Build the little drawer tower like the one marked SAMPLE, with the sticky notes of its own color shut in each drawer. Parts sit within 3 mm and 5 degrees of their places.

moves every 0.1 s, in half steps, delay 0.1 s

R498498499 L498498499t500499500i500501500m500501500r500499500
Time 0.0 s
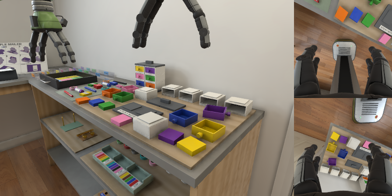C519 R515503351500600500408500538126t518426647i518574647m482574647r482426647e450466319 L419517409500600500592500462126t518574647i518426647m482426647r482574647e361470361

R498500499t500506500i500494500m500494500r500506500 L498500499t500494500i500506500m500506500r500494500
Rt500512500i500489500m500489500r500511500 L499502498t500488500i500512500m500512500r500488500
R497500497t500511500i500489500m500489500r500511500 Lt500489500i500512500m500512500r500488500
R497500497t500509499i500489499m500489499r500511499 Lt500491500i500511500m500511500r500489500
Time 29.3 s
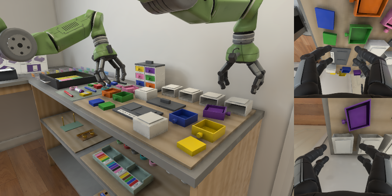C519 R583543401513598513427501568082t518451646i518549647m482549647r482451647e513477346 L466542432528592474569500572058t518537647i518463647m482464646r482536646e402504390

L492502479497518497500
L494502486498510499500
L496500493498504499500
hold
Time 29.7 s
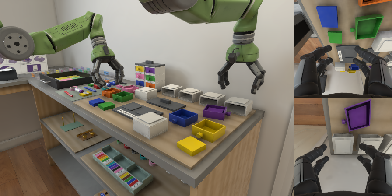C519 R583543401513598513427501568082t518451646i518549647m482549647r482451647e513477346 L464543427526591467579500561058t518537647i518463647m482464646r482536646e401503389

hold
hold
hold
R499502498e502504501 L498504499
R499514498e504518501 L498516499e501512502
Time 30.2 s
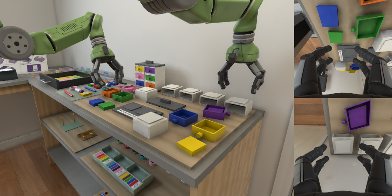C519 R583543401513598513427501568082t518451646i518549647m482549647r482451647e513477346 L464543427526591467579500561058t518537647i518463647m482464646r482536646e401503389

R498528499e504530501 L498528499e501524502
R498530499e504532501 L499532498e503530503
R498522499e502524501 L501522498e503526503
R498508499 L500508500
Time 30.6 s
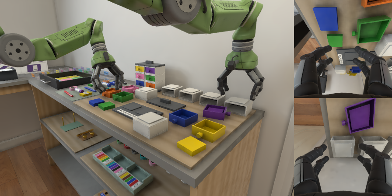C519 R583549401513598513427501568081t518451646i518549647m482549647r482451647e513483346 L464549427526591466579500561058t518537647i518463647m482464646r482536646e400507389

hold
hold
hold
hold
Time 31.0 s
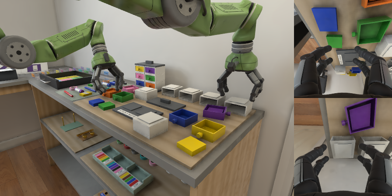C519 R583549401513598513427501568082t518451646i518549647m482549647r482451647e513484346 L464549427526591467579500561058t518537647i518463647m482464646r482536646e401509389

R497508497502500501500 L493506494500502500500
R495518496 L486512490
R495530496 L480520483
R497534497t500504500i500497500m500497500r500502500 L475526480
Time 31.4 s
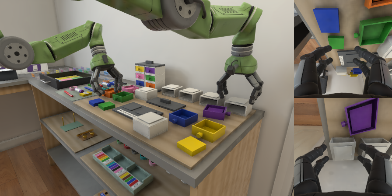C519 R583554401513598514427500568081t518451646i518549647m482549647r482451647e513486346 L462552425526591466580500561058t518537647i518463647m482464646r482536646e399510387

R497528497t500507500i500495500m500495500r500505500 L480524483
R499518498t500506500 L487514488
R498508499i500495500m500495500r500505500 L493506494
R498502499t500501500
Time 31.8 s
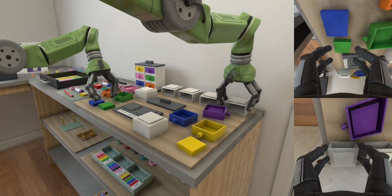C519 R582558401513598514427500568074t518456646i518546647m482545647r482455647e513486346 L459556422526591466580500561058t518537647i518463647m482464646r482536646e396512384

Rt500504500i500490500m500491500r500508500
Rt500507500i500487499m500488499r500512499
Ri500488499
R497498497m500490499
R499486498
R498468499
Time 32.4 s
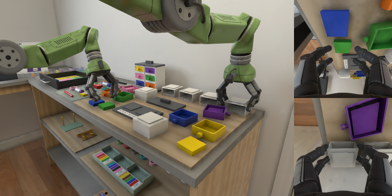C519 R582558401513598514427500568071t518456647i518544647m482543647r482456647e513486346 L459556422526591466580500561058t518537647i518463647m482464646r482536646e396512383

R492446500
R480436498
R451440498
R421452497
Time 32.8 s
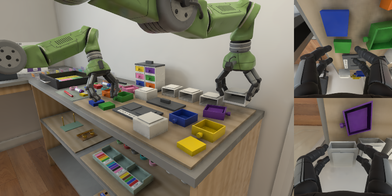C519 R578546401513598514427500568071t518456647i518544647m482543647r482456647e508488344 L459556422526591466580500561058t518537647i518463647m482464646r482536646e396512383

R401472497499502502500
R392488497
R388500497499502502500
R388506497
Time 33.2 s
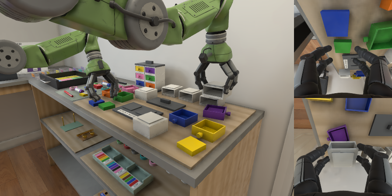C519 R558542400514598514428500569071t518456647i518544647m482543647r482456647e497494340 L459556422526591466580500561058t518537647i518463647m482464646r482536646e396512383

R388510497499502502500
R388510497
R388510497499502502500
R390512496e445522469
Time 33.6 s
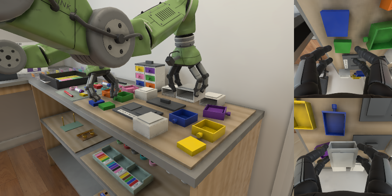C519 R531544400514598514429500571071t518456647i518544647m482543647r482456647e478502331 L459556422526591466580500561058t518537647i518463647m482464646r482536646e396512384

R390516496499502502500e449522468
R392520497e454518467
R402522498499502502500
R419522499
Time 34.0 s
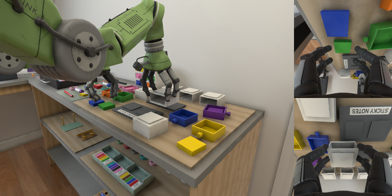C519 R511548399514598513430500571071t518456647i518544647m482543647r482456647e469506325 L459556422526591466580500561058t518537647i518463647m482464646r482536646e396512384

R442518499
R463512497
hold
R494500498
